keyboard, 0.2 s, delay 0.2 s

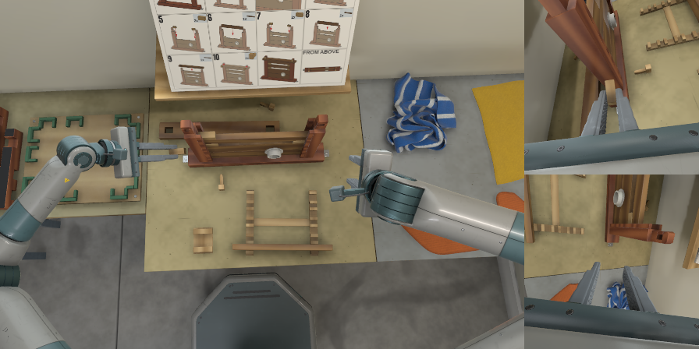R 218 799 197, -1 91 41, 5 -41 91, 44. L -259 968 291, 68 70 23, 10 22 -97, 17. Base. Camera 1110, 0 97 23, 100 0 0

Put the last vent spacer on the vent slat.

L> d30 r32 s12 k3 e1 j1 x17
